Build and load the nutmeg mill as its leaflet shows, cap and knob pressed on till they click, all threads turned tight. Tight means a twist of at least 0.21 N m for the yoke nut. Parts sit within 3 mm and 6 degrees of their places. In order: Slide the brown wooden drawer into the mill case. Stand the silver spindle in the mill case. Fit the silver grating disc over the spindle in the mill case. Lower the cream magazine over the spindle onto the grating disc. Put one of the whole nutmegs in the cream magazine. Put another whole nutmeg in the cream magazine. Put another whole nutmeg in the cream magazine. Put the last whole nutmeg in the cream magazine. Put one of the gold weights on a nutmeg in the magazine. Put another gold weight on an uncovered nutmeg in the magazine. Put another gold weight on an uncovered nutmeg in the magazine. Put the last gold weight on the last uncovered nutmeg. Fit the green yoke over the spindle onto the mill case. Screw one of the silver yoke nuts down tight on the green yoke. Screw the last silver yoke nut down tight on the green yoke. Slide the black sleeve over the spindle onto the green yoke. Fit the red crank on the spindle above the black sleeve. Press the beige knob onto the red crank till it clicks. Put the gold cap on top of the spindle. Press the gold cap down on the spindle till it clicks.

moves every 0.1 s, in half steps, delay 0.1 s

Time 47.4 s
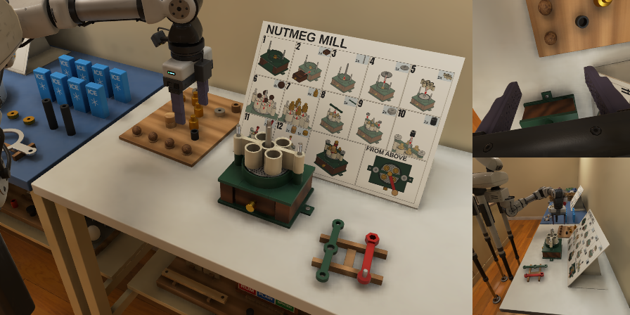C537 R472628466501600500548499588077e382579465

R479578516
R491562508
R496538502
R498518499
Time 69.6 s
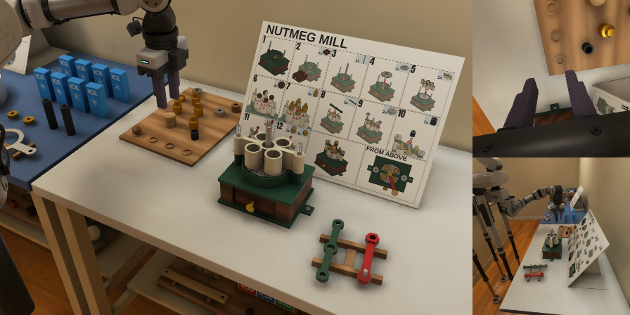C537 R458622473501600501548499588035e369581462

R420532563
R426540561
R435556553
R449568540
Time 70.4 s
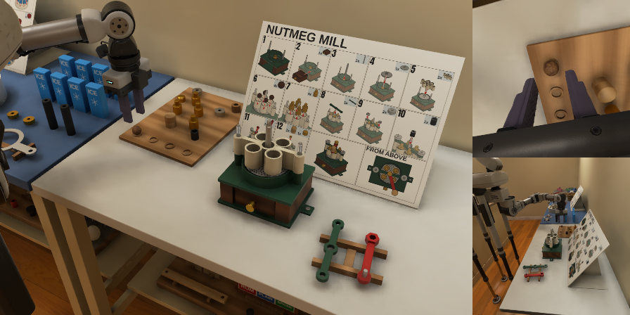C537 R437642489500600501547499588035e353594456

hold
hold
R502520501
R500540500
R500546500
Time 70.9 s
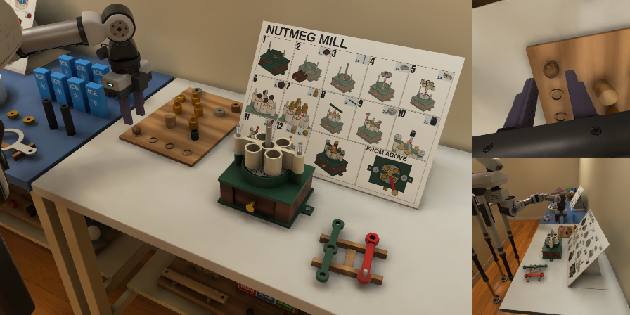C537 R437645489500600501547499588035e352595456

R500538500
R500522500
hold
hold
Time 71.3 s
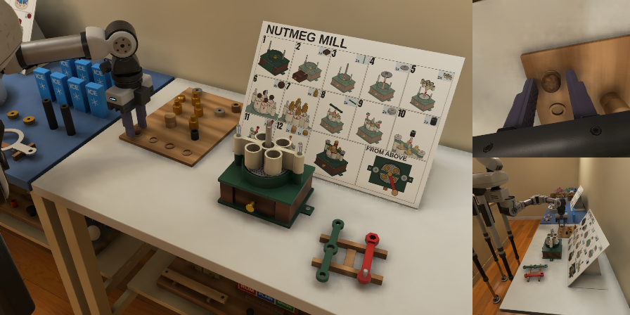C537 R437652489500600501547499588035e352598456

hold
R500500500500500500465
hold
hold
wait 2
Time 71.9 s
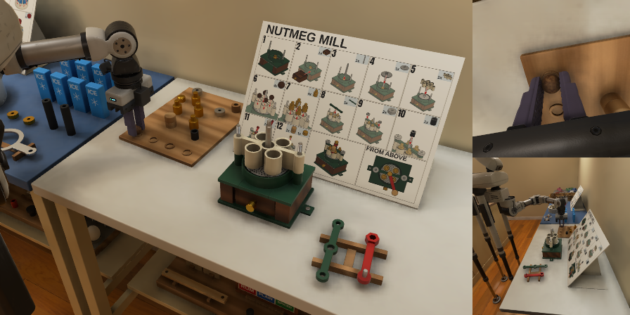C537 R437652489500600501547499588020e352598456

hold
R501490498
R504470498
R515450490
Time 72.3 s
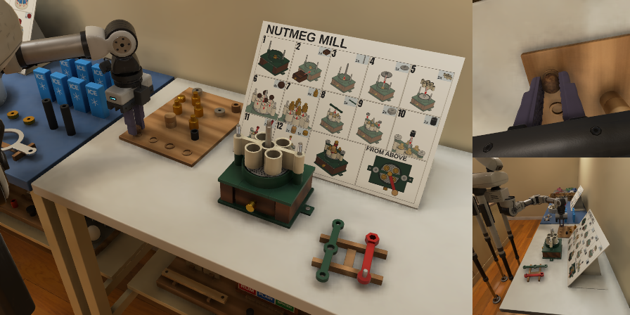C537 R437649489500600501547499588020e352597456

R533436479
R551438467
R567448455
R577458450
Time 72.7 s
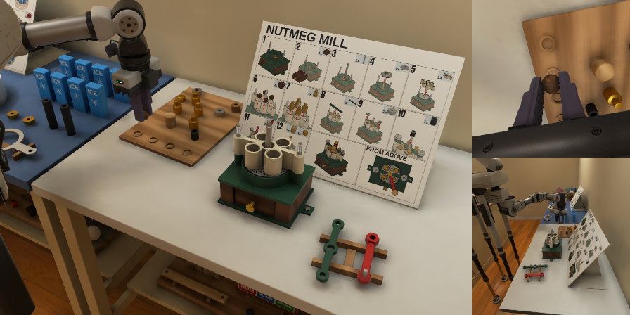C537 R448636482500600501547499588020e360589460

R580462449e568478525
R581462447e574480524
R579464446
R581464447500500500500
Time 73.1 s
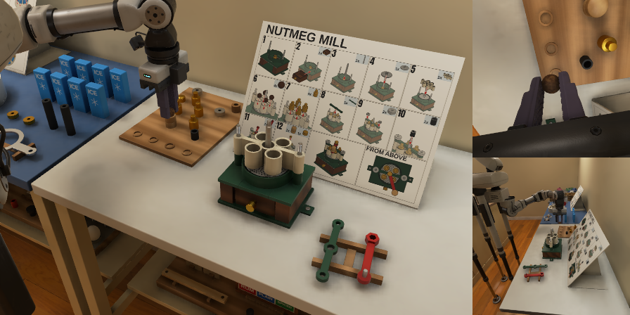C537 R466628470500600501547499588020e376584465

R581464447
R580464449
R580464449
R581462447
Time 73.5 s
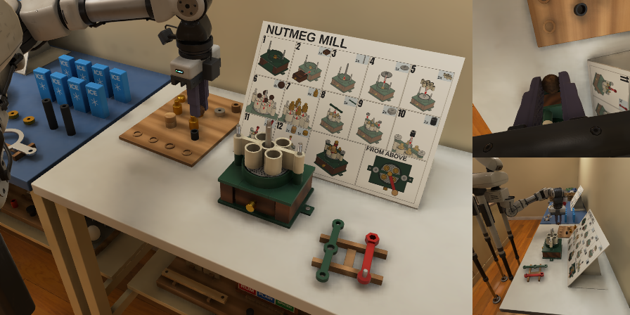C537 R483620459500600501547499588020e394577466

R581462447
R581466447
R582474446
R577494450
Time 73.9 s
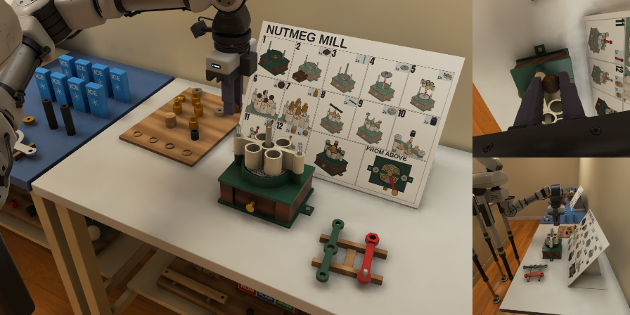C537 R501613447500600501547499588020e414571464

R563528458
R544548472
R520550486
R505536496
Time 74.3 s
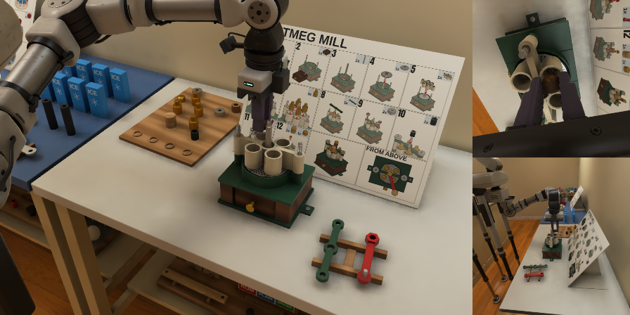C537 R511620440500600501547499588020e424574462

R500518500
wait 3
R500498500500500500510
hold
R500500500
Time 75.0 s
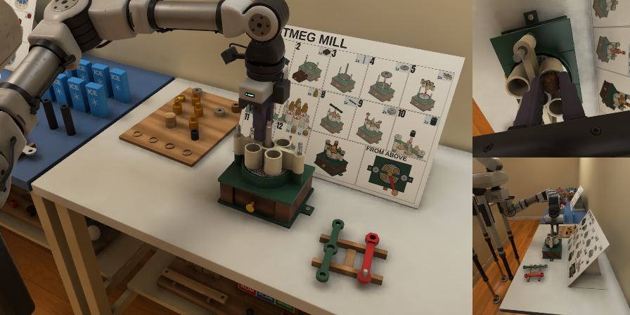C537 R511623440501600501547499588020e424575463

hold
hold
hold
R499488502
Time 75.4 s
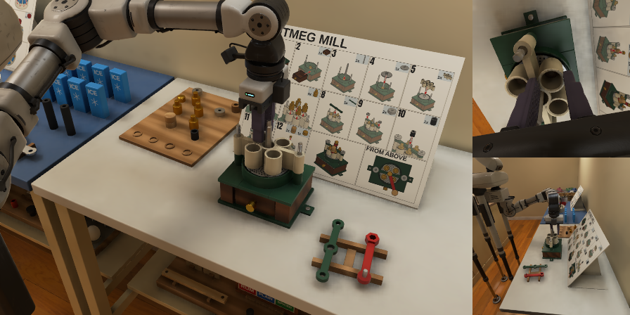C537 R511623440501600501547499588030e424575463

R499468502
R488454516
R470452540
R455472562
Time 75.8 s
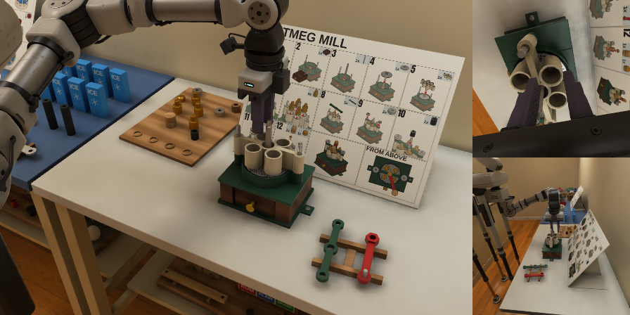C537 R509615443501600501547499588030e420572463

R446508575
R443534580
R443544580
R442544577
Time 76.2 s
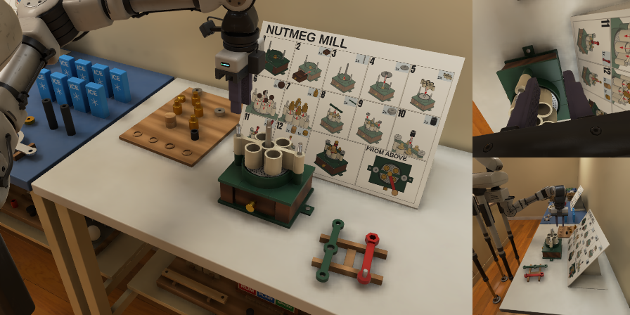C537 R498618459501600501547499588030e406576466

R442544577
R443546580
R443546580
R445544577
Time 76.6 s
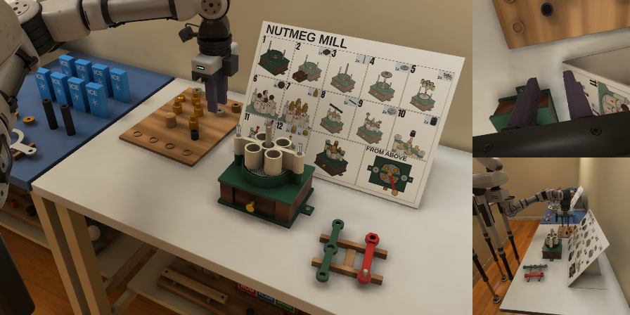C537 R485628477500600501547499588030e393582468

R446542575
R451538566
R462530550
R478518531
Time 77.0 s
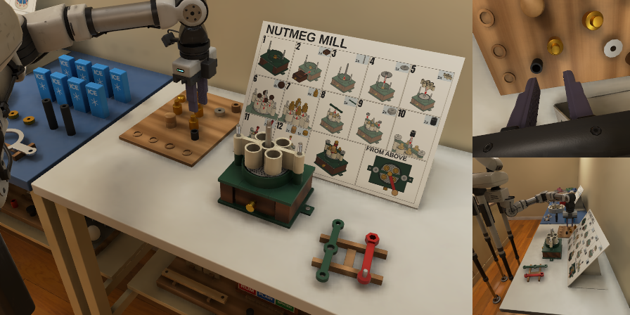C537 R473636492500600501547499588030e386587468

R489508515
hold
hold
hold
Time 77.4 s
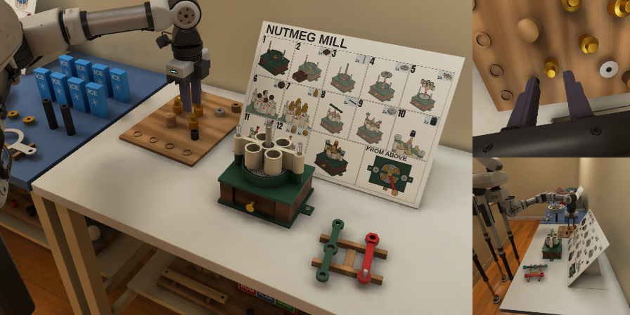C537 R471638495500600501547499588030e385588468

hold
R503518499
R503538499e502524504
R501544498e498530503
R500538500
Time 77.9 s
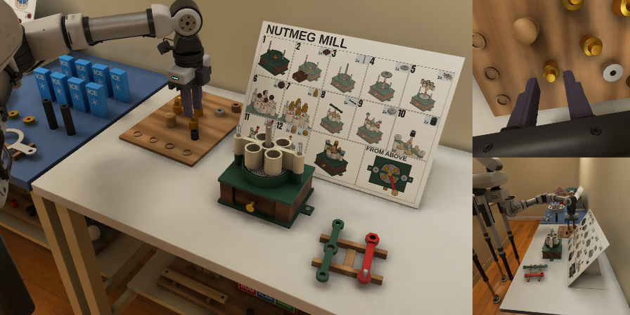C537 R472644495500600501547499588030e385592468

R500520500
hold
R500500500
hold
R500500500500500500470
hold
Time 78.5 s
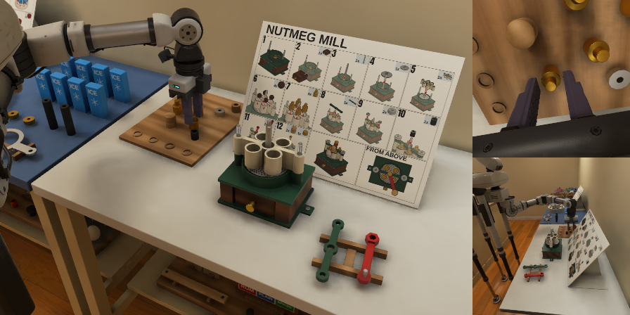C537 R472647495500600501547499588030e385593468

hold
hold
hold
hold
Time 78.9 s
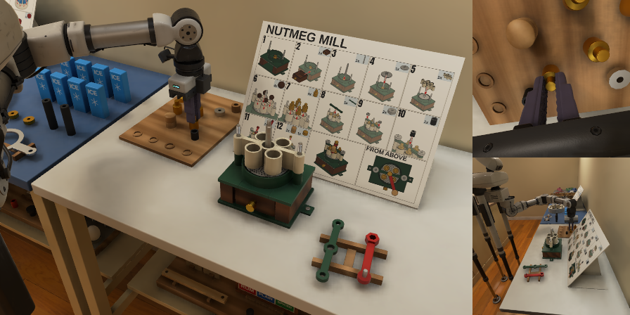C537 R472647495500600501547499588012e385593468

R500496500
R501480498
R503458495
R513438485
R524426470
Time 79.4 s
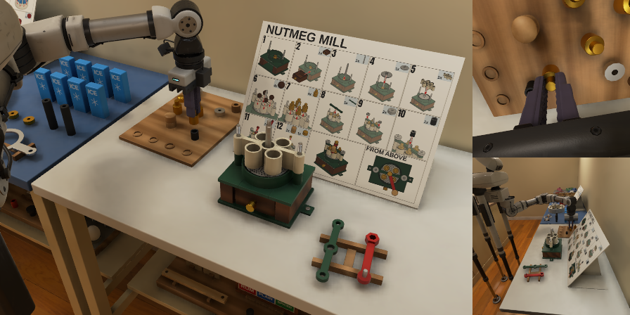C537 R473639493500600501547499588012e386589468

R539428453
R551438439
R559450430
R561458426
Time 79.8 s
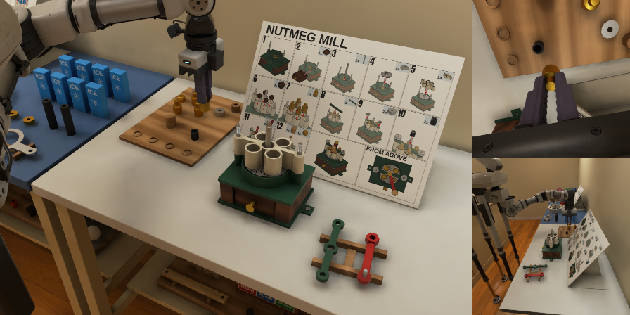C537 R483625481500600501547499588012e394581468

R561462426
R561462426
R561460426
R561462426
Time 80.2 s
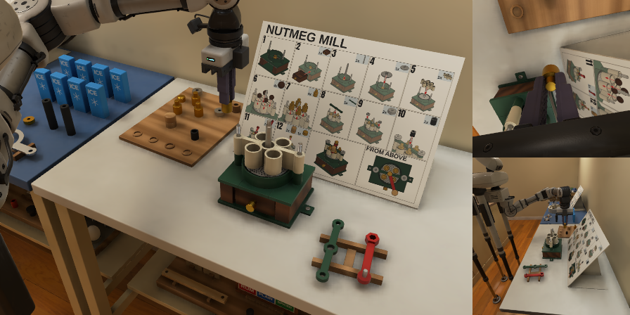C537 R497617464500600501547499588012e407575466

R561462426
R561462426
R562464425
R562472425
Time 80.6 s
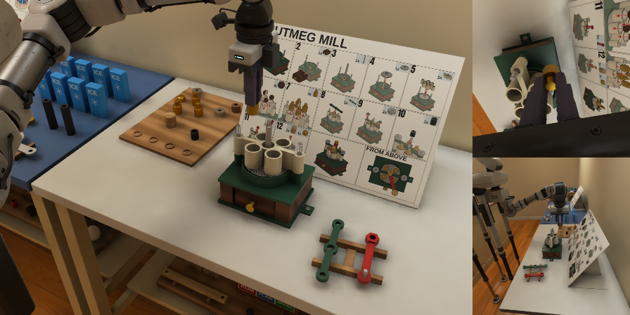C537 R510609448500600501547499588012e422570461

R558498432
R548524440
R531540462498500499500
R513540485
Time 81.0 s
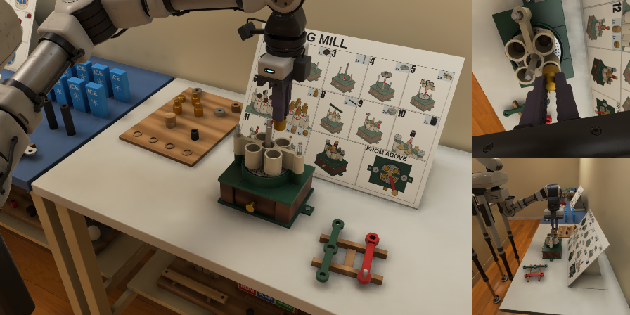C537 R520612435500600501548499588012e434570458

R502526497
hold
hold
hold
R499502502
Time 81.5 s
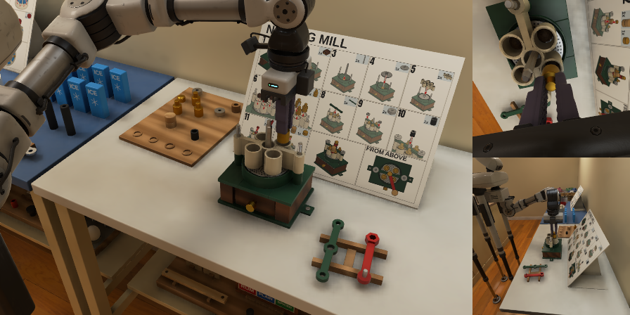C537 R521615435501600500547499588012e434572458

R499506502
R500510500
R500512500
R500512500
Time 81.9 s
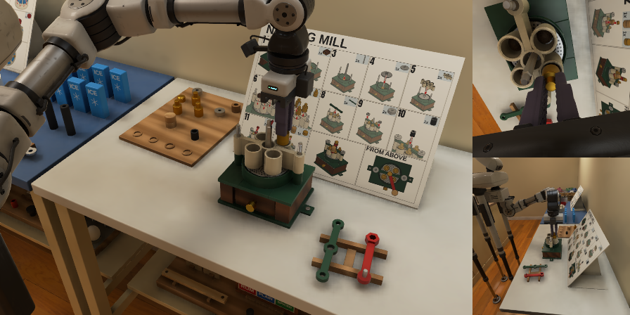C537 R521618435501600500548499588012e434573459

R500510500
R500510500
R500510500
R500510500
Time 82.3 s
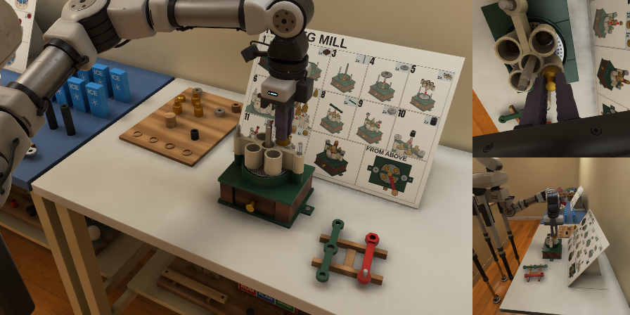C537 R521620435501600500547499588012e433574459

R500510500
R500510500
hold
hold
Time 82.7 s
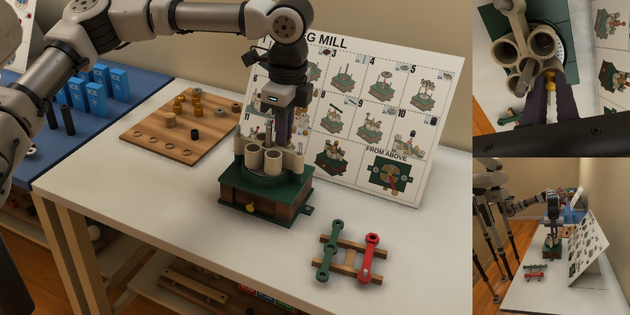C537 R521622435501600500547499588012e433575459

hold
R500500500500500500514
hold
hold
hold
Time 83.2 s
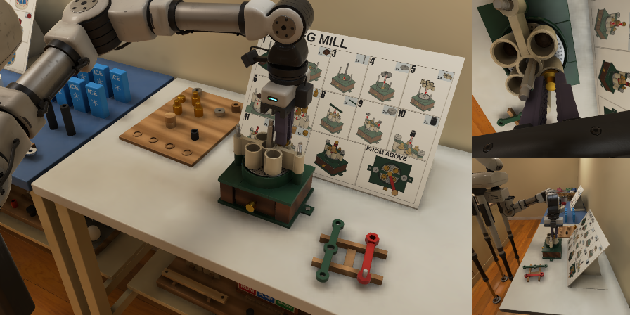C537 R521622435501600500547499588012e433575459

hold
hold
R500492500
R500474500
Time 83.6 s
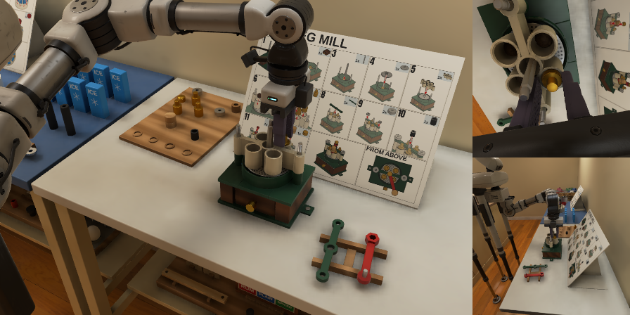C537 R521622435501600500547499588026e433574459

R499452502
R496428507
R488428521
R469456549
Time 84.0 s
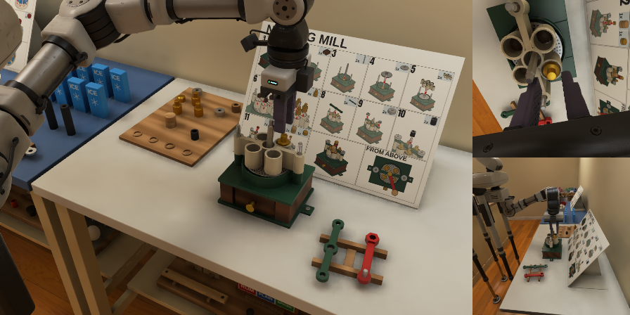C537 R520610436501600500548499588026e432568457

R454492573
R449520581
R450534580
R450540580
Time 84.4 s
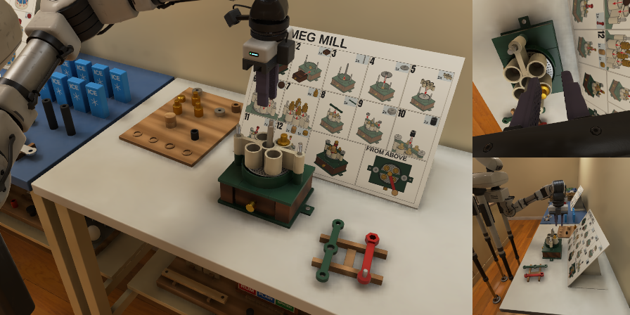C537 R510609451501600500548499588026e420571462

R450540580
R450540580
R450538580
R450540580
